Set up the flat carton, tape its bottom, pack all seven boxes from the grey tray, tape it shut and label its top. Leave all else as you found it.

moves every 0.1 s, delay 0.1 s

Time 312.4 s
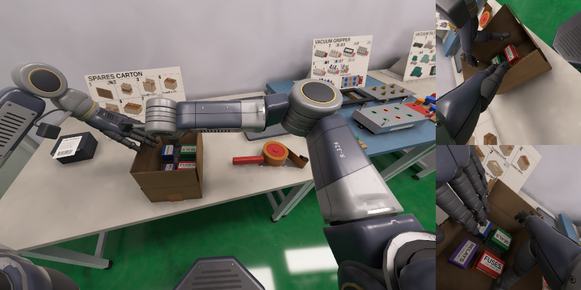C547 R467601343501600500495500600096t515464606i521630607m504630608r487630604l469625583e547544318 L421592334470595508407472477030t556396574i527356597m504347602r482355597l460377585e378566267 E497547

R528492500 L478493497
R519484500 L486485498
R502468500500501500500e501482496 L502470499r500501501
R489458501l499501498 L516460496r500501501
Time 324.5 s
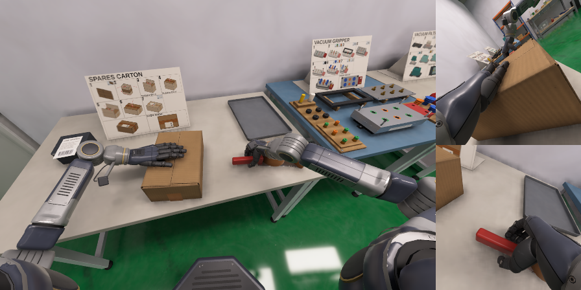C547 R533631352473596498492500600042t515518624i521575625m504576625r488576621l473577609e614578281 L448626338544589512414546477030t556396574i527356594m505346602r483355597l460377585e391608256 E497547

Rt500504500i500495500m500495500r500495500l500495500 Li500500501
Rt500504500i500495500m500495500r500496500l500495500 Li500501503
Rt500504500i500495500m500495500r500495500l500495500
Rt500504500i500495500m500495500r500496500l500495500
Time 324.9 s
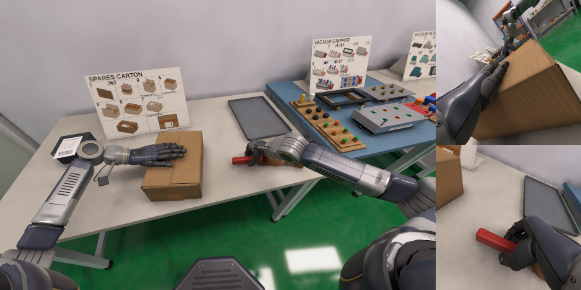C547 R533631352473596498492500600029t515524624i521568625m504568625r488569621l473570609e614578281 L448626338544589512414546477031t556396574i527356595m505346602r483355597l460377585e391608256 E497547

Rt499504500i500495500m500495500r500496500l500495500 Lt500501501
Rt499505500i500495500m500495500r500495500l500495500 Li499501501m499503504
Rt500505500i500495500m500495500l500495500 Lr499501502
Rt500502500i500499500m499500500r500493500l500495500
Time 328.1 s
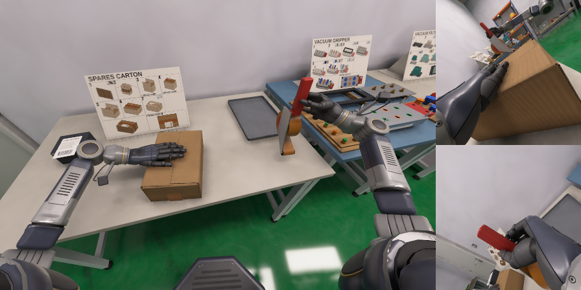C547 R572569372402479496496500600016t516531624i521562626m504561625r487559621l473559609e607600274 L448625338544589512414546477030t555396574i527357597m504347602r482355597l460377585e391607256 E497547

R462495516503501503500e485507514 Li499502502
R449498510503501500500
R446498509503501499500
R447498509504501499500
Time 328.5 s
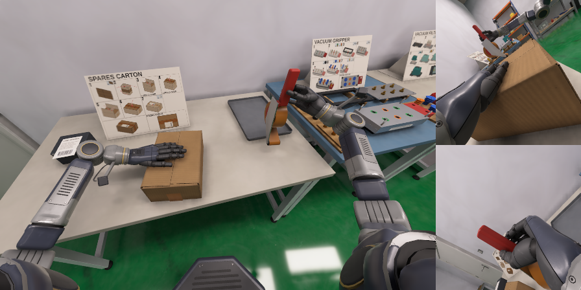C547 R559567381404474496497496600016t516531624i521562626m504561625r487559621l472560609e600602282 L448626338544589512414546477030t555396574i527357597m504347602r482355597l460377585e391608255 E497547

R448499509504501499500t497529488r501496499l500499500e485504513
R448499509503500499500
R448498509503500498500 Lm500503504
R448498510504501499500 Lr500502503
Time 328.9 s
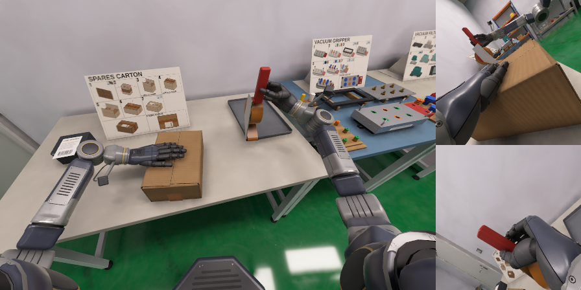C547 R537567385403475495497491600016t516531624i521562626m504561625r488560621l472559609e593604287 L448626338544589512414546477030t555396574i527357597m504347602r482355597l460377585e391608255 E497547

R449499510504501499500 Li500502503
R449500509503501499500e477499518
R449498509503501499500e476497518 Lt502501500m500504504r500501502
R448498510504501499500e472496519 Li500501502r500501501
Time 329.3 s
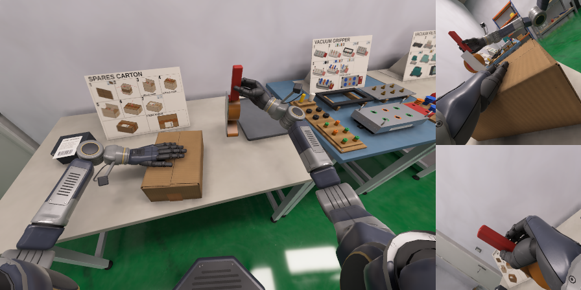C547 R514567390403478494497486599016t516531624i521562626m504561625r488559621l472559609e583605294 L448626338544589512414546477030t555396574i527356597m504346602r482355598l460377585e391608255 E497547

R448498510504501499500e469495518 Li499502502m500504503
R449498506503501499500e468496516 Lt501501501i499503504m500503503r500501501
R449497502e468497512 Li499506506m499503503
R448497499502500500500e467498510 Lt500501501i499502502m499504504
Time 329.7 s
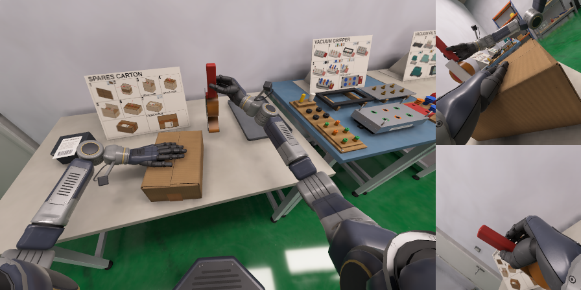C547 R492566394402479494498481598016t516531624i521562626m504561625r488559621l472559609e570603302 L448626338544589512414546477030t555396574i527357597m505347602r483355597l460377585e391607255 E497547

R448497497502500500500e462500508 Li499504504m499503504
R449497492e464502503 Lt500501501i500502501m499504504
R451498484e471503499 Lt500500501i500501501m499503504
R465498484e482503498 Li500502502r500501501
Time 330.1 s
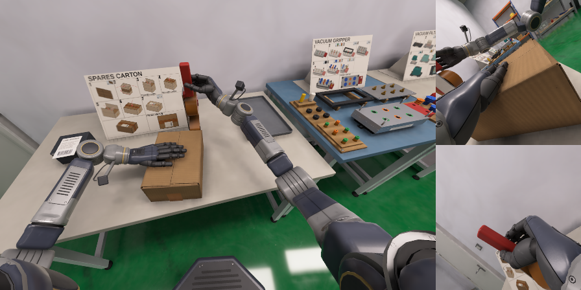C547 R469565393402480493498480598016t516531624i521562626m504561625r488559621l472559609e556603305 L448625338544589511414546477030t554396574i527356597m504347602r482355597l460377585e391607255 E497547

R485498492t496529488l501499500e492501499 Lt499500501
Re498500500 Lt500501501m500504504
hold
R502499499501500500500 Lt500501501r501502502
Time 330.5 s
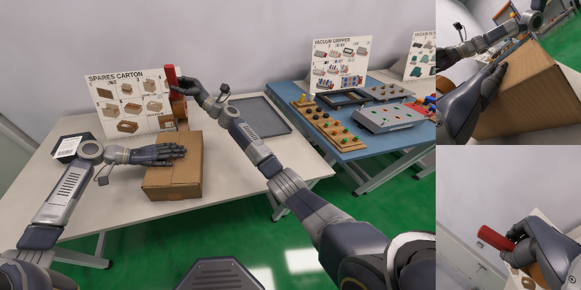C547 R459565389402480494498480598016t516530624i521562626m504561625r488559622l473559609e551604305 L448626338544589512414546477030t554396574i526356596m504346602r482355597l460377585e391607255 E497547

Lm500504504
R501498496 Lt499500501r500502502
R501499487499500500500
R502500476497500500500 Lt498500501m500504505
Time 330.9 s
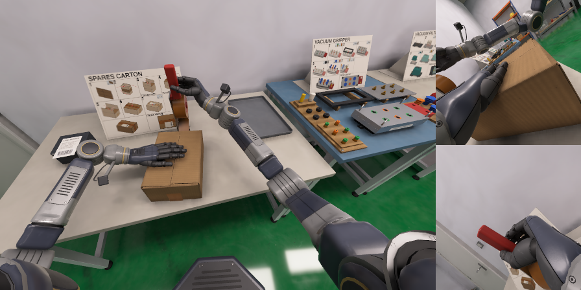C547 R460565389402480494498479598016t516530624i521562626m504561625r488559622l473559609e551604304 L448625338544589512414546477030t554396574i527356596m504347601r483355597l460377585e391607255 E497547

R502500471496500500500l499499500 Lt496499501
R502499472495500500500 Li500503503
R500498479491499500500 Lt498500501
R500498485488499500500t500531488i500485494r500494498l500495499
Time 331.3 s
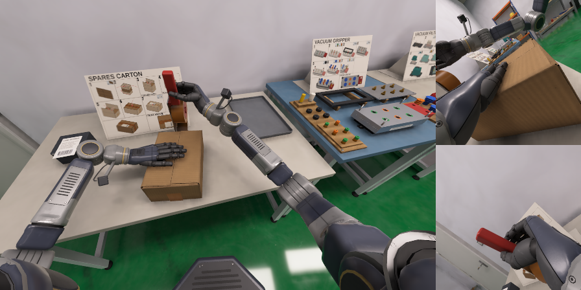C547 R460566378402480496499486599016t512529624i521559625m504561625r488561622l472561610e561607302 L448625338544589512414546477029t553395574i526356596m504346602r482355597l460377585e391607255 E497547

R501499488487500500500t503532488i500488495m501493497 Li500503504
R501500489488500500500t506534488i499491497m501494498r500493497 Lt498500500
R501501493492499500500t510535487i499494497m501496498l500490498 Lt497499500i500503504
Rt513536487i499496498
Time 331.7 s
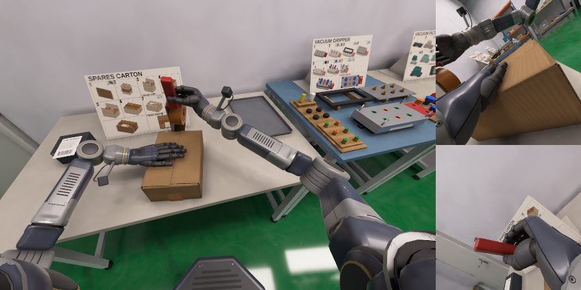C547 R460565373402479499499501600016t505525624i521553623m504559624r487564623l472567611e575592308 L448625338544589512414546477029t552395574i526356597m504346602r482355597l460377585e391608255 E497547

Rt515536487r501492497
Rt516536487l499488497 Lt498500501r501502503
R499498496498500500500t516536487 Li501503503
R499495491502500500500t517536487r500492497l498488498
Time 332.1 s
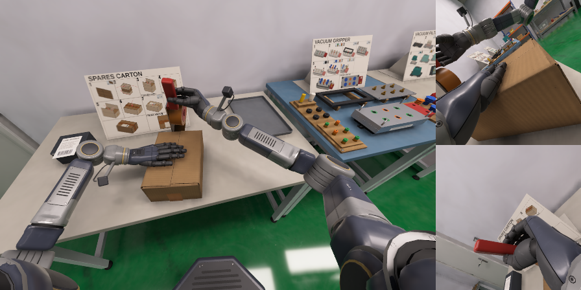C547 R461566373402480499498502600016t505526624i520554623m505559624r487564622l472568611e576591308 L448625338544589512414546477028t551394574i526356597m504346602r482355597l460377585e391608255 E497547

R499492485506499500500t518536487i500496499m499496499l498489498
R499491482508499501500t518536486r500493497l498489498
R499491480509499501500t519537486
R499492480510499501500t519536486l498489498
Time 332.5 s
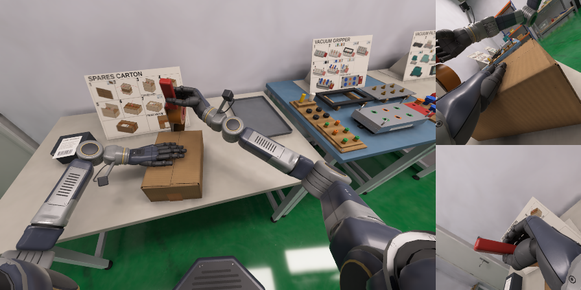C547 R461564368402480497499491600016t507526624i521555624m504560625r487564622l471568610e574598304 L448625338544589512414546477028t550394574i527356597m504347602r483355598l460377585e391608255 E497547

R500492481512499501500t519536486 Lm501505504
R500495482512499501500t519536486i500494498r501494498e476532477
R500497482512499501500t519536486l498490498e475527477
R500498482513499501500i499492497l498490498 Lm501504504r500502502
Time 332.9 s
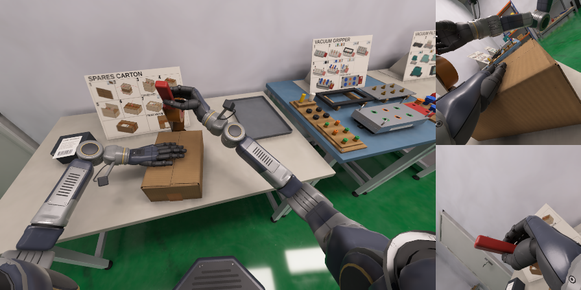C547 R461561360402480493499471596016t509527624i521556624m504560625r487564621l471566610e565613295 L448625338544589512414546477028t550394574i527356597m504347602r483355598l460377585e391608255 E497547

R500500482513500501500t518535486 Lm500503504
R500501482512500501500 Lr500502501
R501500482512499500500
R501499480511500500500 Li500503504m500505506
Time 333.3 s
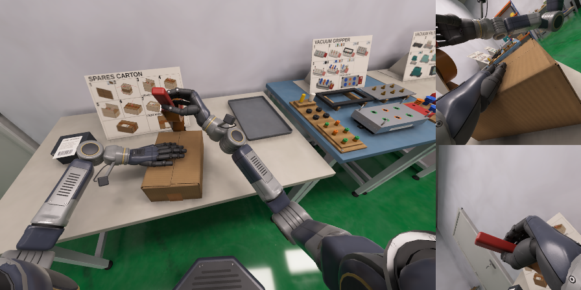C547 R461560353403481488499450587017t512528625i520558625m504561625r488563621l471564610e554622285 L448626338544589512414546477028t550394574i527356597m504347602r482355597l460377585e392608255 E497547

R501499479508500501500t516534485i500488495m501494497 Lr500503502
R501500477
R501501480499500500500 L500505500i501502502
R501502490t512532486i498485494m500493497l498496499 L501497500
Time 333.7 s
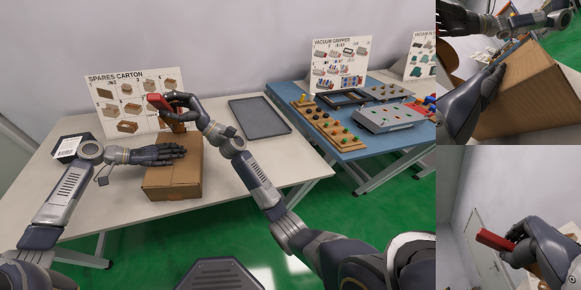C547 R461559344403482485499438579016t516529624i522560625m505561625r488562621l471561609e552625280 L448626338544589512414546477028t549394574i526356597m504347602r482356597l460377585e392608255 E497547

R500503498 L498489500500501503500m501504505r500501502
L486487498500501504500t504501500i500502502m501503503r500501503
L472488496500501505500t506501500i499499499m501500499r500500501e488485498
Rt510531487l498495499 L463492494499500505500i499498498m500497496r500498498e487484495
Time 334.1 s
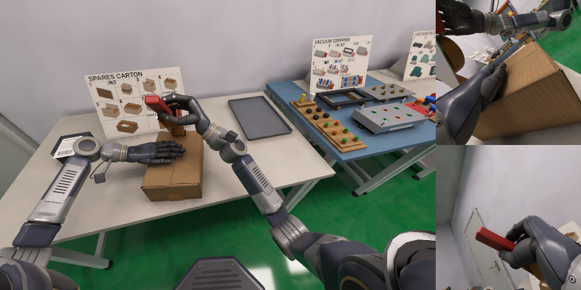C547 R462559341403482485499438579016t517530624i520561625m505561625r488562621l472561609e552626278 L446622338541590512412543478025t550395575i527358599m505351607r482357599l460377585e390605256 E497547

L461496494499500505500t503501500i500498498m499496496e488486495
L465500495500500505500m499497497e492490495
L474505496500500504500e495494497
L487513497
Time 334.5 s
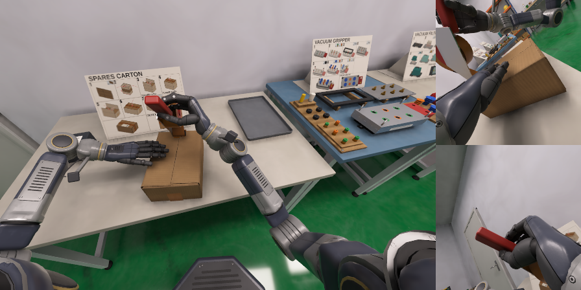C547 R462559341403482485499438579016t517530624i520561625m505561625r488562621l472561609e553626278 L429621336535593511410537478030t555396575i527356597m504347602r482356597l460377585e385600254 E497547

R501504496499500500500t509531487l499495499 L497517499
R501508481502500500500 L501512499
R502513465504500500500 L501507499499500502500
R502515458505500500500 Li500504504m500504505r500501502
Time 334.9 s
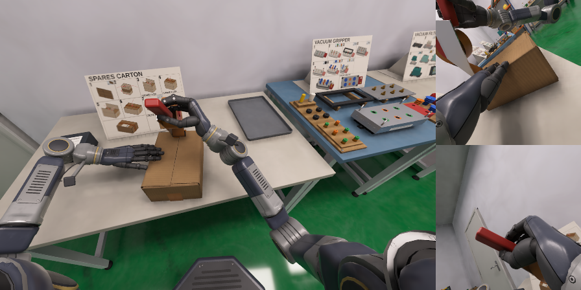C547 R462560337403483485499436577016t517529624i520560625m505561625r488562621l472561610e552628275 L426625335536593512410537478032t555396574i527353593m504343598r482353595l460377585e386601252 E497547

R502515457506500500500
R502515458506500500500 Li500505505m501505506r500502503
R501515458506500500500t509532487i500486495r500496499l500493498 Li500504504m501506507r500503504
R502515457505499500500 Li500503504r500504505
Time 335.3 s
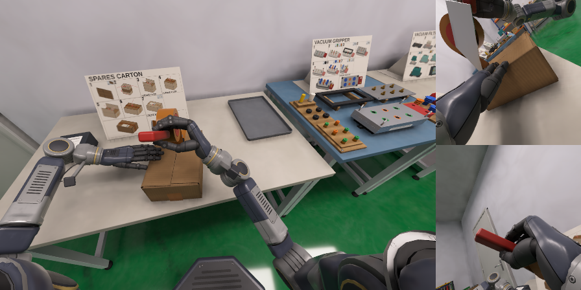C547 R463566319403484483500427569016t516529624i520560625m505561625r488562621l472562610e552633258 L426625335536593512410538478032t555396574i527354593m504343598r482353594l460377585e386601253 E497547

R502515457506499500500 Li500504505m501507508r500505505
R502518460508500500500
R502522462509500501500 Li500505506m501508509r500505505
R501526463510499501500
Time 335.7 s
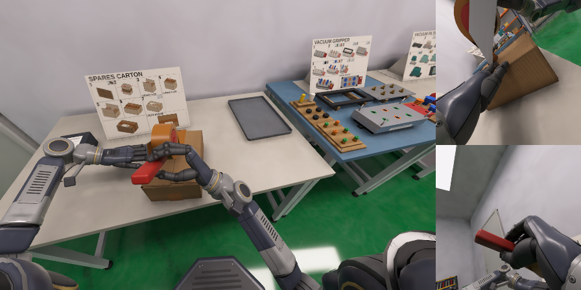C547 R463572301403487481500418558017t515529624i520559625m505561625r488563621l472563610e554634242 L426625335536593512410538478032t555396574i527354593m504344599r482354595l460377585e386601253 E497547

R501527464511499500500 Li500505506m501508509
R502527465512499500500t511533487i500488496e501493468 Lt501501501i500505507m501509510r500504505
R502527465512499501500 Li500506507r500504506
R501527465511500501500 Li500507508m501510510r500505506
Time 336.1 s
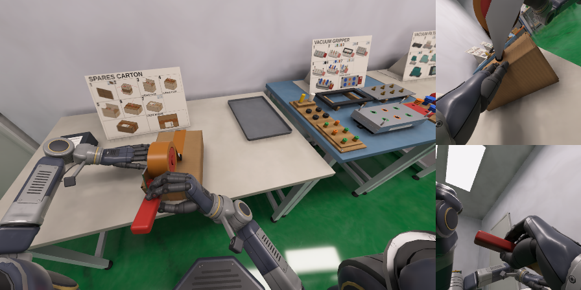C547 R464583285403490479500408540017t514528625i520559625m505561625r488563621l472564610e555632228 L426625336536592512410538478032t556396575i527355594m504345600r482354596l460377585e386601253 E497547

R501528465511500500500 Li500505506m501510510r500504505
R502528466512499500500 Lt500500499i500506507m501510510r500506506
R502528469513499501500 Li500507507m501509510r500505505
R501530476514499501500t512534486i500489496m499494498
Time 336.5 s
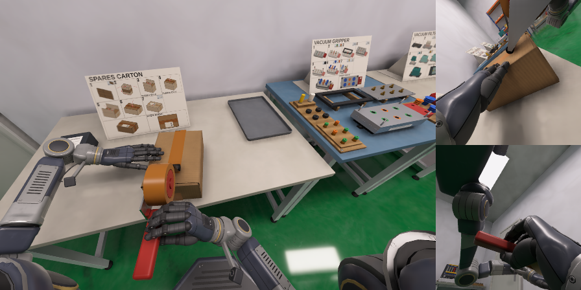C547 R464596270403494477501402519017t514528625i520558625m505561625r488563621l472564610e556629218 L426625336537592513410539478031t556397575i527355596m504346601r482355598l460377585e386602253 E497547

R501530482515499500500 Lm501510510r501504504
R500530485515500500500 Lt500499500m501510510
R500530488515500500500
R500529495515499500500
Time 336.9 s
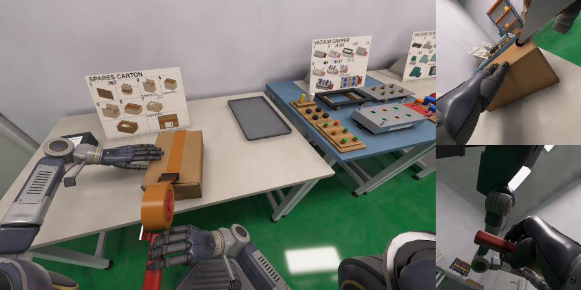C547 R465609260403499476502400493017t515528625i521559625m504561625r488563621l473563610e556628217 L426624336537592513410539478031t556397574i527356596m504346601r482356598l460377585e386602253 E497547

R500527500514499501500 Lm501510510
R500526502514500501500
R500526502514500500500
R500526503514500500500 Li500507507
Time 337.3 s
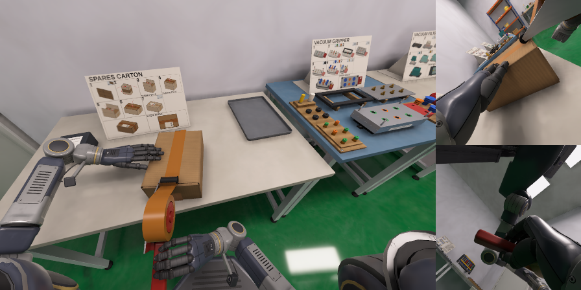C547 R465621259403504477504405469017t516528625i521559625m503561625r488562621l473562610e556631223 L426624336537592513410539478030t556396574i527356596m504346601r482356598l460377585e386602253 E497547

R500525503514500500500 Lm501510511r501503503
R500524505514500500500
R500523506514499500500
R500522502512499500500 Li500507508m501509509
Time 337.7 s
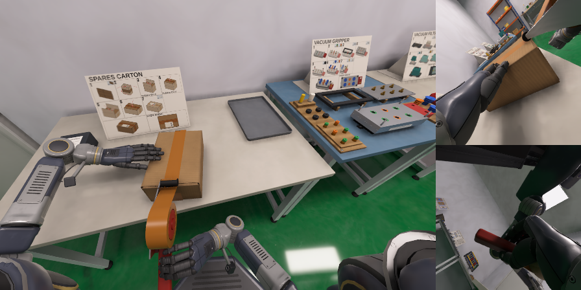C547 R464632261403509478504415447017t516528625i521559625m503560625r488561621l473561609e555632231 L426624336537592513410539478030t556396574i527356596m504346602r482356598l460377585e386602253 E497547

R500521498508500500500
R500521497504500500500 Li500507508m501509509
R500521500 Lm501510510
R500521502
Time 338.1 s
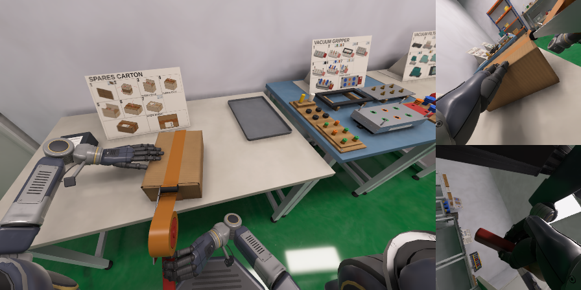C547 R464642261403512479505424435016t517528625i522559625m503560625r488561621l473560609e555633235 L426624336537592513410539478030t556396574i527356596m504346601r483356598l460377585e386602253 E497547

R500518504t506532487i498487495 Li500507507m502511511
R501510503 Lr500503503
hold
L500508499r500503504
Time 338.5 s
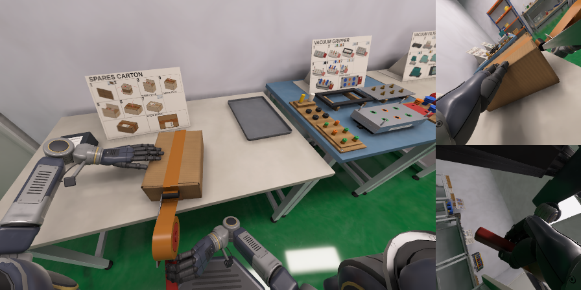C547 R465650260403512478505425434016t518529625i521560625m503561625r488561621l473560609e555633238 L426624336537592512410539478030t556396574i527356597m504346602r483356598l460377585e386602253 E497547

Li500507508
R500496503t505532487m501494497l498495499
R500488498 Lr500503503
R500480494 Lr500502502
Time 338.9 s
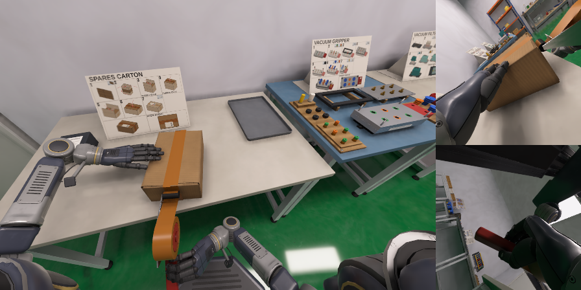C547 R465650260403512478505425434016t518529625i520560625m504560625r488561621l473560609e555633238 L426624336537592513411539478030t556396574i527356597m504346602r482355598l460377585e386602253 E497547

R501477492 Li500508508m501511511
R501476492t502531487i500485494
R501475492t500530488i500483494 Li500508507
R501475492t497528489i500481493 Li501507507m502512511
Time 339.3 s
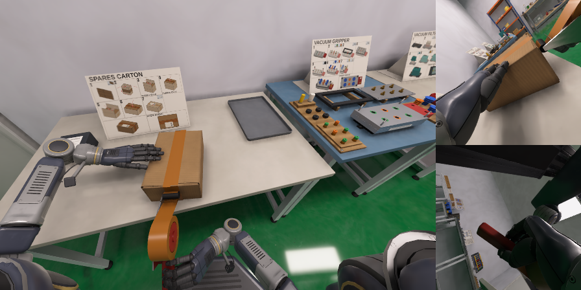C547 R465642256403512479505424435015t522532624i520563626m504561625r488559620l472556608e555632231 L426624336537592513411539478030t556396574i527356597m504346602r482355598l460377585e386602253 E497547

R501474491498501500500t496528488i499480492m500493497l501502501
R501472489497501501500t493527488i499479492
R501470487497501501500
R501466485495500501500t487527488i501478491m500498499
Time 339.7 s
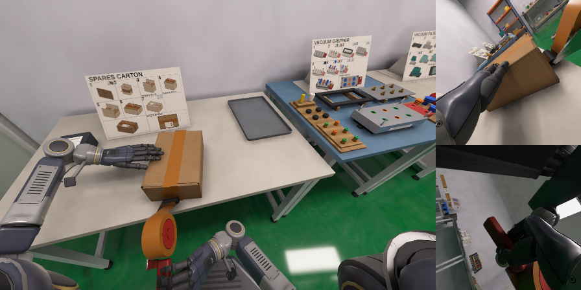C547 R465631252403512479504422437012t528533623i519564626m504557623r488558620l472557609e556630223 L426624336537592513411539478030t556396574i527356596m505346601r482355598l460377585e386602253 E497547

R501458488491500500500 Li500508508
R501450493488500500500t484526488i502479492
R500447497487500500500t482526489m501499500
R500448501486500501500t480526489
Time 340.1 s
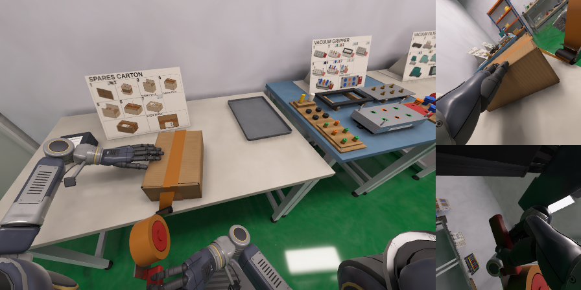C547 R465614247403510478503415448011t530534623i519564626m504556623r488558620l472557609e558627215 L426624336537592513411539478030t556396574i527356596m505347602r482355598l460377585e386602253 E497547

R500450510485500501500t479526489i501479493 Lm501512512
R500453518484500500500
R500454522483500500500t480527487m500499499
R500454522483501501500 Li500508508
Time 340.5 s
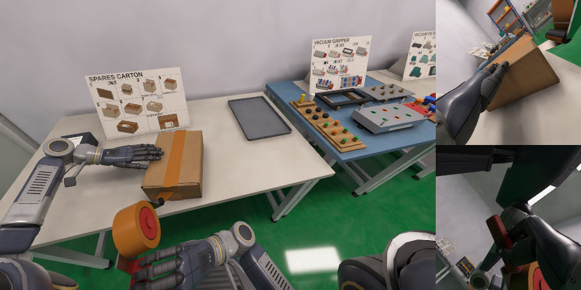C547 R465592251403506476502405470013t527533624i521565626m505557624r488558620l472557609e557627216 L426624336537592513411539478030t556396574i527357596m504346602r482355598l460377585e386602253 E497547

R500454522483501501500
R500455523483501500500t482528487i499478491 Lr501502502
R500462526483500500500
R499470530483501501500
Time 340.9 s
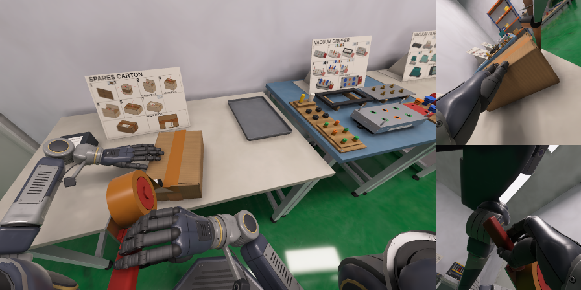C547 R464572261403500475501400498014t523532624i521564626m505559624r488558620l472557609e556630223 L426624336537592513411539478030t556396574i527357597m504347602r482355598l460377585e386602253 E497547

R499475533483501500500
R499477533483501500500 Lr500501502
R499478533483501500500
R498479533483501500500 Li499508508
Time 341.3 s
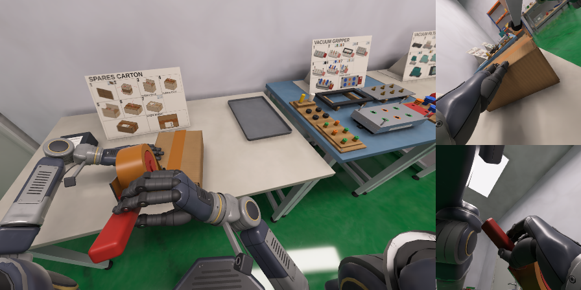C547 R464560274403494476500403525015t521532624i521564626m505560624r488558620l472557609e555633236 L426624336537592513411539478030t556396574i527357597m504346602r483355598l460377585e386602253 E497547

R499479534483501499500
R499479534483501499500 Lr500501501
R500479533484501500500
R501481532484501500500 Li500508509r500501500
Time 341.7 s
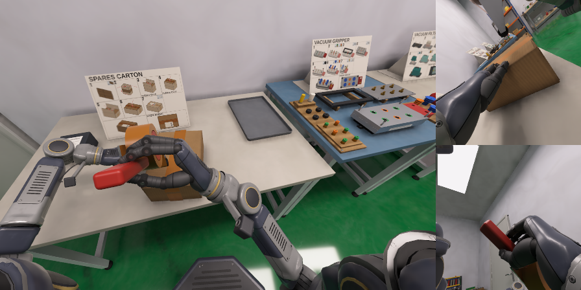C547 R463551289403489479499414551016t518531624i521563626m505560624r488558620l472557609e554634251 L426624336537592513411539478030t556396574i527357596m504346602r483355598l460377585e386602253 E497547

R505485533484501500500t489529487i500480492r500499500
R510489535484501499500
R512492537483501499500 Li499508508r500502501
R512492537482501500500t491529487i498482493l499500500 Li499507508r500502502
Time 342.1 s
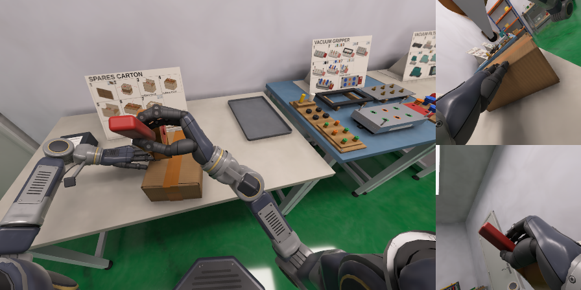C547 R465545304403485483498430571016t515530624i522562626m505561625r488559620l472558609e554631264 L426624335537592513411539478030t556396574i527356597m504346602r482355597l460377585e386602253 E497547

R512492537482500500500 Lm501513513r500503503
R512492537482500500500 Lr500502502
R512492537482501500500 Li500507508r500502503
R512492535483501499500t496529488r500497499 Li500508508
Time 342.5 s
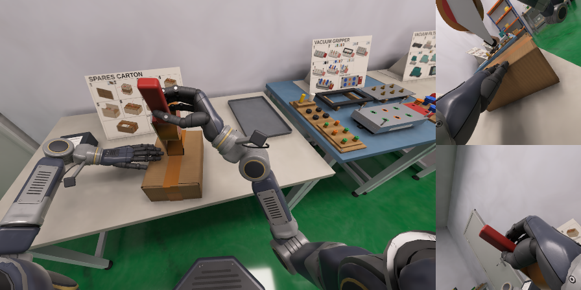C547 R471541320403481488498452588016t511530624i521562625m505561625r488560621l471558609e551629272 L426624335537592513411539478030t556396574i527356597m504346602r482356597l460377585e386602252 E497547

R508494522489500500500 Lr500502503
R504497507 Li500507507m501513512r500501502
Lr500501501
Rt498529488r501496499l501498499
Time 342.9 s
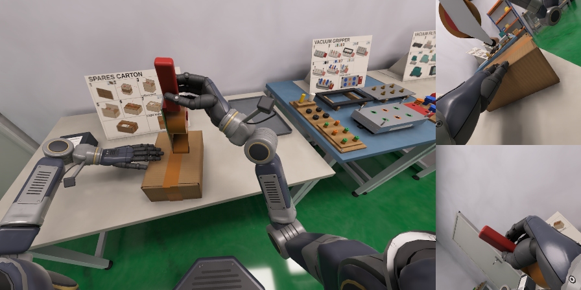C547 R474540331402480491498468595016t511530624i521562625m505561625r487560621l471559610e550626278 L426624335537592513411539478030t556396574i527356597m504347602r482355598l460377585e386602252 E497547

Li500507507r500501501
Rt499529488
R499499499 Li500508507
Rt500529488
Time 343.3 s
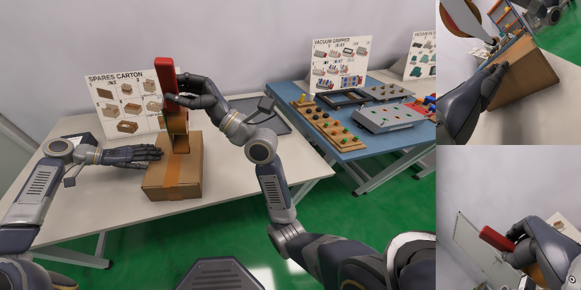C547 R474540330402480492498468595016t511530624i521562625m505561625r488560621l471558609e550626278 L426624335537592513411539478030t556396574i527356597m504347602r482355598l460377585e386602252 E497547

R500499499501500500500 Lr500501501
Li499509509
R500499499
Rt501530488
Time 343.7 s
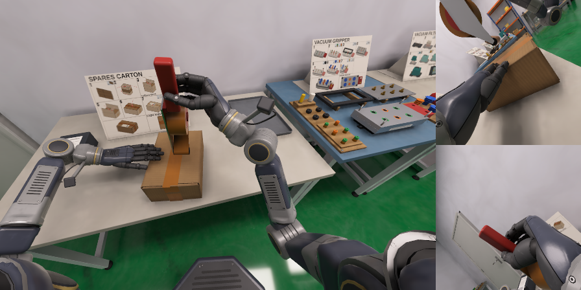C547 R474540330402480492498468595016t512530624i521562625m505561625r488559621l471558609e550626278 L426624335537592513411539478030t556396574i527357596m504347602r482355598l460377585e386602252 E497547

R510501502500500500500 L500503499
R530504507496500500500 L500492499i500509509
R546506511493500500500 L493481499
R552506512493500500500 L479472498i500506506r500499499e487478505
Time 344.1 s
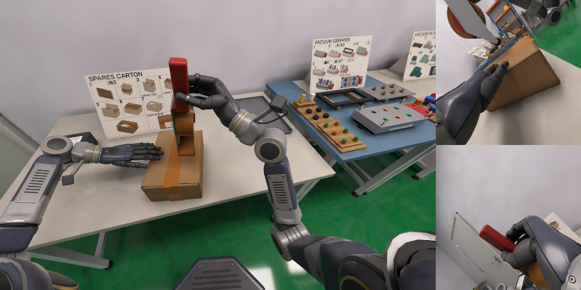C547 R482541333402480493498472596016t512530624i521562625m505561625r488559621l471558609e552627277 L426621335535593512410537478024t556396574i526362603m505353608r482356598l460377585e386601252 E497547

R549511511493499500500t502530488i499482493r500496498 L475467498499498502500i500497498m500503502
R542521510491499502500 L485467498499493502500i500493493m499493494
R536532511489499503500 L498469499499488502500i500492492m499489490
R532538511489498504500 L507470499499484502500m499490490e494491488
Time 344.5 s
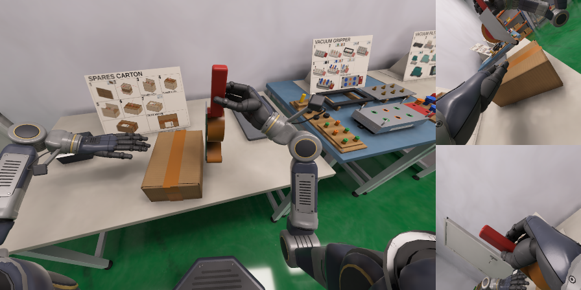C547 R502549338403477495498486599016t512530624i520562625m505561625r487559620l472557609e558629271 L418608335532594513411534471024t556396574i527360601m505354610r482355597l460377585e381593252 E497547

R526539515491499502500 L512470500498483501500e493490488
R515535523493500497500 L512471500498482501500e493489490
R503530531496501491500t503530488m500495499 L512471500498482501500e494488493
R493525536499502486500 L512471500499483501500e493483493
